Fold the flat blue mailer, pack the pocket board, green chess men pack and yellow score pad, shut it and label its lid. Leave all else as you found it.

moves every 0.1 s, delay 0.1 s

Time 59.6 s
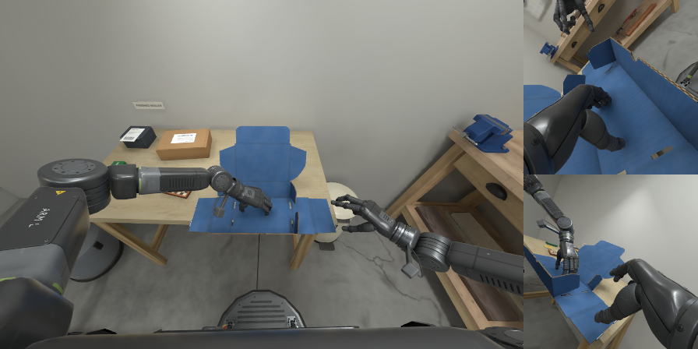C548 R565629321439569540461431560087t515495625i521600626m505594627r490540566l478539559e638561244 L492652338501600510400500506079t512500624i520405625m504407625r487405622l472404607e406571304 E499548

Rt500497499
hold
hold
Rt500507502i500498501m500498500 L497490497
Rt500510502i500492501m500492500 L497472497e495480502
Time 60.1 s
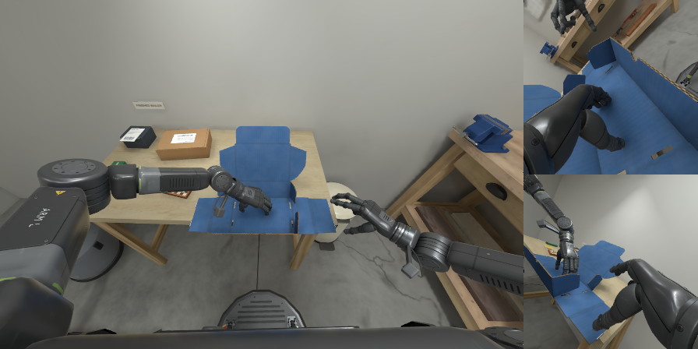C548 R565629321439569540461431560096t515488623i524604625m506606626r490540566l478539559e638561244 L492652338501600510400500506079t512500624i520405625m504407625r487405622l472404607e406571304 E499548

Rt500509501i500491500m500489500 L498456500t501501500m500499500e491471501
R498497500500499499500i500497500m500496500 L497453498e490471499
R491489502500497496500t499502500i500499500m500496500 L491458493499498498500e482477492
R483481504500494493500t500507501i500498500m500496500r500500499 L484465489499496497500e477482487
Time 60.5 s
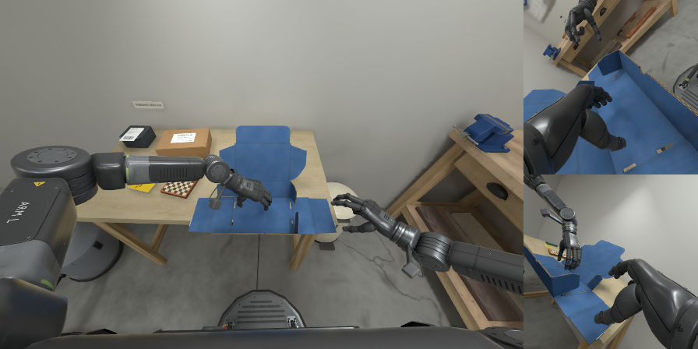C548 R565628320439569539460431560083t516498625i524595626m506597626r490540566l478539559e638561243 L492639336500600509400500507079t514500624i521406625m504406625r487405622l472404607e403562304 E499548

R475484506500491490500t500501500i500500499m500499500r500500499 L479478486499495496500e472488482
R472492509499489488500t500504500i500501500m500499500 L477487486499495496500
R470499510499488488500t500497499i500500499r500500501 L477494486499494496500
R471500511499489488500i500499500e496512523 L477495486499494496500
